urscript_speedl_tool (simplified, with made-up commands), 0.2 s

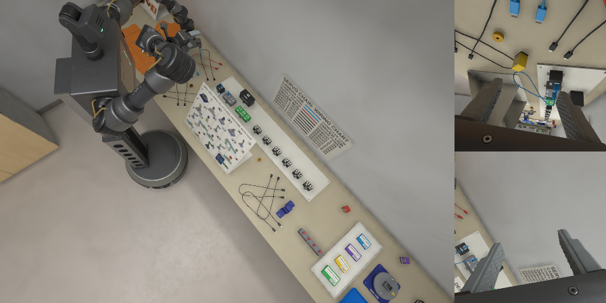R -104 882 857, 58 42 69, 52 -85 9, 72. L -128 1342 1136, 27 74 -62, 91 0 41, 72. Base. Camera 2284, 6 94 32, 100 -6 0

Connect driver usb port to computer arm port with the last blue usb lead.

right: speedl(in_tool([0.000, 0.000, 0.000, 0.00, 0.00, 0.00]), a=5)
right: rq_move(89)
left: speedl(in_tool([0.171, -0.012, 0.105, 0.00, 0.00, 0.00]), a=5)
left: rq_move(89)
set_base([0.000, 0.000, 0.00])
